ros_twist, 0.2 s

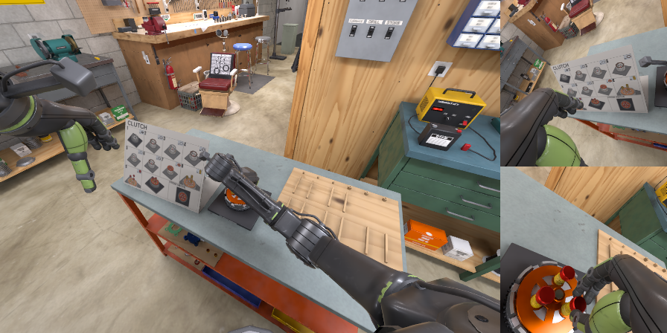R 563 -97 114, 0 0 -100, 57 -82 0, 14, tips 16 33 124, 25 62 126, 6 61 125, -10 43 56, -22 42 50. L 424 194 426, 0 0 -100, -100 0 0, 96, tips 15 12 123, 21 -106 124, 4 -106 125, -13 -107 122, -28 -104 102. Base. Camera 106 -17 657, 72 -17 -67, -22 -97 0

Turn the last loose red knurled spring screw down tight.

right_twist: {linear: {x: 0.000, y: 0.000, z: 0.000}, angular: {x: 0.00, y: 0.00, z: 0.60}}
right_gripper: {position: 0.000}
right_thumb: {thumb_x: -0.008, thumb_y: -0.055, thumb_z: 0.020}
right_index: {index_x: 0.007, index_y: 0.033, index_z: 0.015}
right_middle: {middle_x: -0.002, middle_y: 0.022, middle_z: 0.012}
right_ring: {ring_x: 0.000, ring_y: 0.000, ring_z: 0.000}
right_little: {little_x: 0.000, little_y: 0.000, little_z: 0.000}
left_twist: {linear: {x: 0.000, y: 0.000, z: 0.000}, angular: {x: 0.00, y: 0.00, z: 0.00}}
left_gripper: {position: 0.096}
left_thumb: {thumb_x: 0.000, thumb_y: 0.000, thumb_z: 0.000}
left_index: {index_x: 0.000, index_y: 0.000, index_z: 0.000}
left_middle: {middle_x: 0.000, middle_y: 0.000, middle_z: 0.000}
left_ring: {ring_x: 0.000, ring_y: 0.000, ring_z: 0.000}
left_little: {little_x: 0.000, little_y: 0.000, little_z: 0.000}
cmd_vel: {linear: {x: 0.000, y: 0.000}, angular: {z: 0.00}}
